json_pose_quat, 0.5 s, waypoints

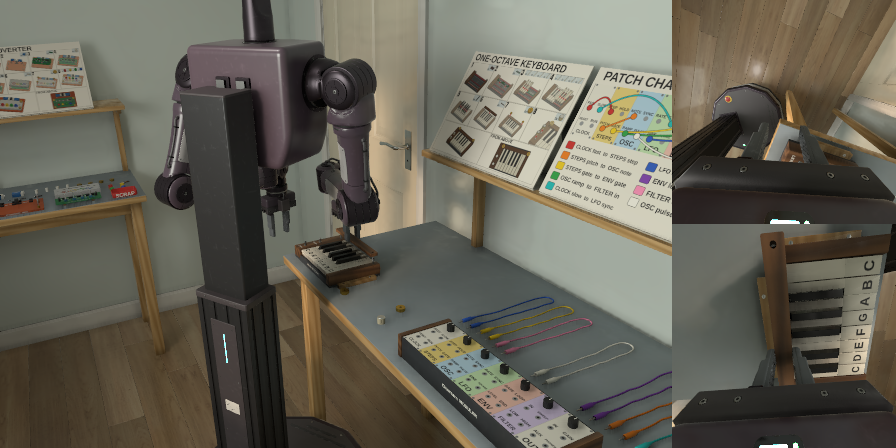R 380 -27 79, 0 -1 -100, -86 52 0, 23. L 314 203 78, 0 0 -100, 96 -26 0, 43. Base. Camera -1081 -955 804, 77 52 -37, 55 -84 -4
{"right": {"position": [0.380, -0.027, 0.079], "rotation": [0.001, 0.491, -0.871, 0.003], "gripper": 0.023}, "left": {"position": [0.314, 0.203, 0.078], "rotation": [0.002, -0.795, -0.606, 0.000], "gripper": 0.043}, "base": [0.000, 0.000, 0.000]}

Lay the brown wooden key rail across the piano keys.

{"right": {"position": [0.379, -0.029, 0.077], "gripper": 0.000}}
